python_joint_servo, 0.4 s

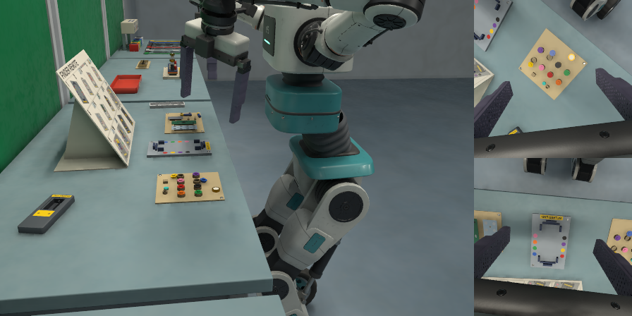R joints 111 16 -79 111 -65 98 -81, 304 -11 1041, 0 0 -100, 0 100 0, 128. L joints 19 111 -2 126 -52 79 -99, 317 310 1026, 9 -28 -95, -75 61 -25, 128. Torso joints 317. Base. Camera 334 1197 1252, -8 -93 -37, -100 8 2
right.servo_j([1.930, 0.278, -1.377, 1.942, -1.139, 1.703, -1.414])
right.gripper.move(0.128)
left.servo_j([0.332, 1.937, -0.031, 2.202, -0.912, 1.379, -1.719])
left.gripper.move(0.128)
torso.move(0.317)
base.move(0.000, 0.000, 0.000)

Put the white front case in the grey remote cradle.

right.servo_j([1.931, 0.277, -1.377, 1.940, -1.138, 1.704, -1.414])
left.servo_j([0.589, 1.786, -0.416, 2.162, -0.983, 1.328, -1.444])
